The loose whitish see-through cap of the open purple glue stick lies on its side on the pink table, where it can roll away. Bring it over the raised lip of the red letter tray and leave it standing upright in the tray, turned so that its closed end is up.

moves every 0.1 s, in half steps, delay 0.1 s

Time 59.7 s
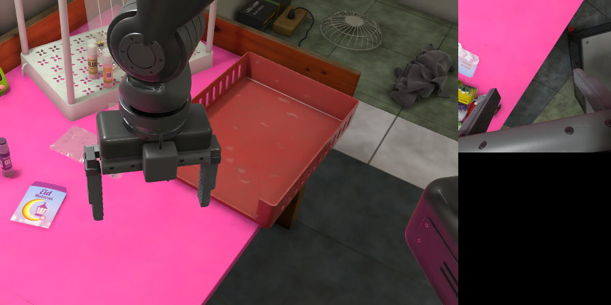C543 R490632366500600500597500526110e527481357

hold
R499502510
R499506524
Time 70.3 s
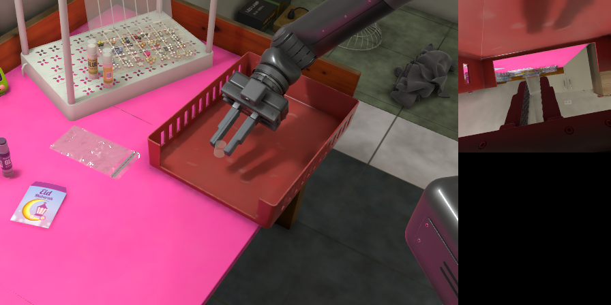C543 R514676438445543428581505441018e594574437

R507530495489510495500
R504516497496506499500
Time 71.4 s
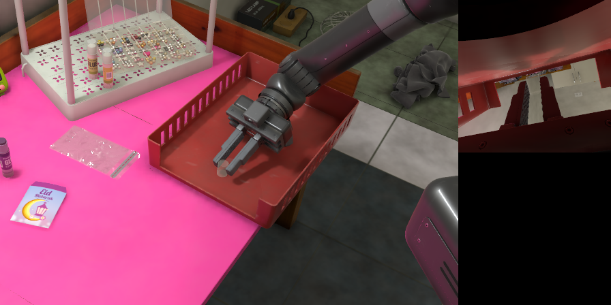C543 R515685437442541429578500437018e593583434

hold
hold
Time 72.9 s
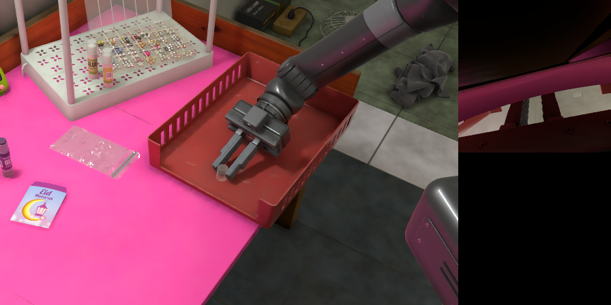C543 R515687437443540428578500438025e592585433

hold
hold
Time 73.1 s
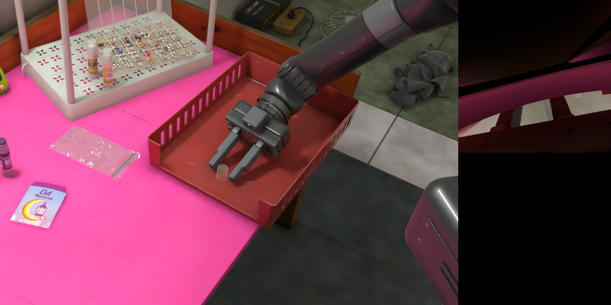C543 R515687437443540428578500438040e592585433

hold
R500494502
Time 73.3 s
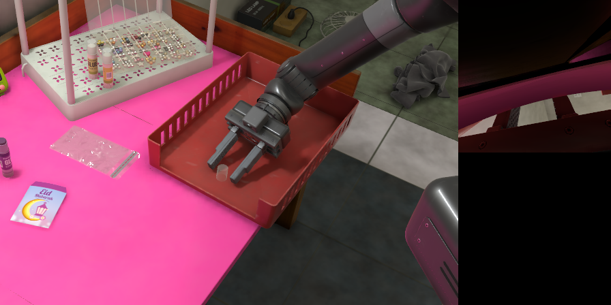C543 R515687437443540428578500438040e592585433

R505488505
R512472515
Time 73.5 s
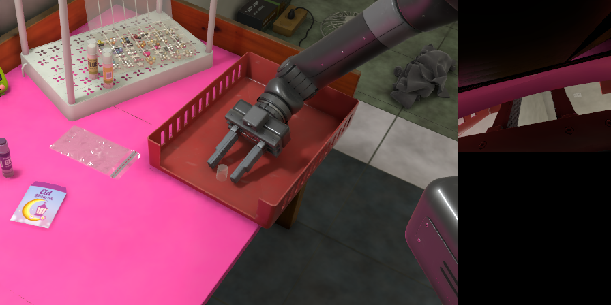C543 R515686437443540428578500438040e593584433

R520452526e529460520
R525434533
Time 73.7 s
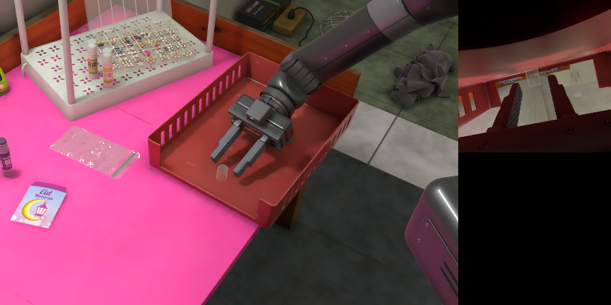C543 R517681440443541429578500438040e595580435

R529424538
R529430536
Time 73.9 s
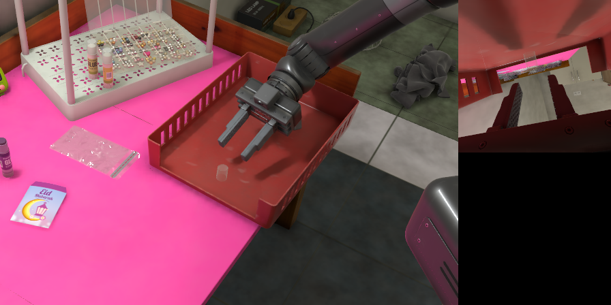C543 R520673443443541429578500437040e599573438

R522448527500500500500
R512470515
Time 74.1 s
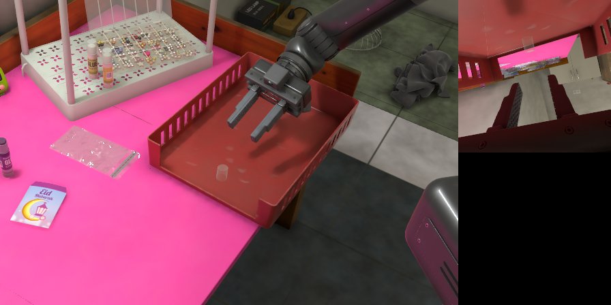C543 R523667447443541429578500437040e601568440

R505486505
hold
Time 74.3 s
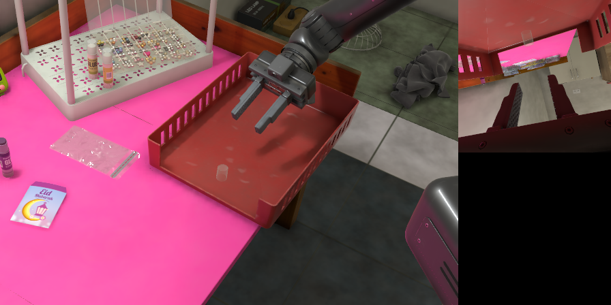C543 R523666447443541429578500437040e602567440

hold
hold
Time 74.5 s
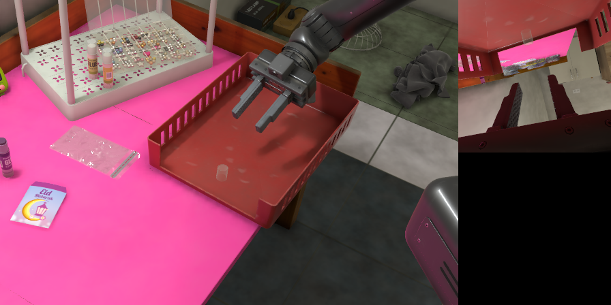C543 R523666447443541429578500437040e602567440

hold
hold
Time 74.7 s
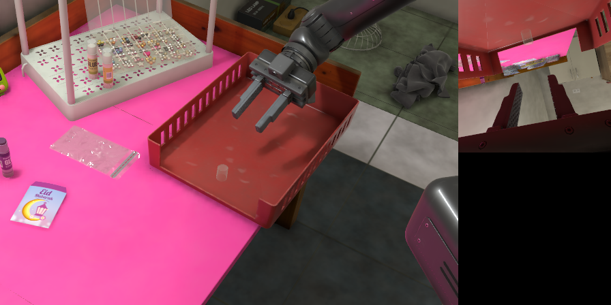C543 R523666447443541429578500437040e602567440

hold
hold
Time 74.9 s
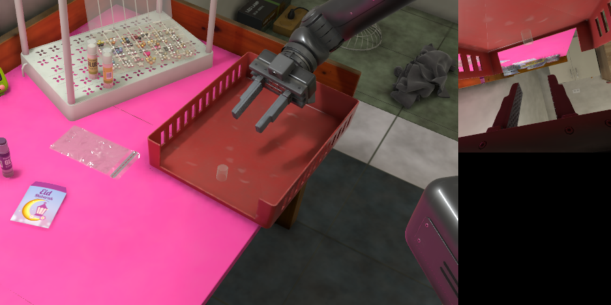C543 R523666447443541429578500437040e602567440

hold
hold
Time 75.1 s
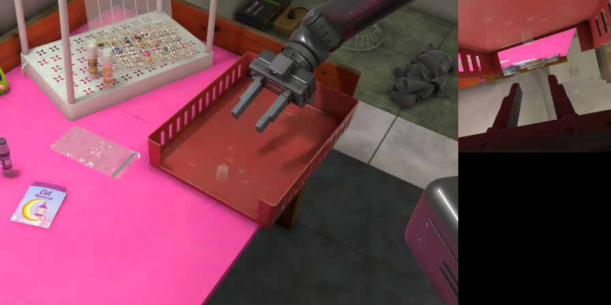C543 R523666447443541429578500437040e602567440

done
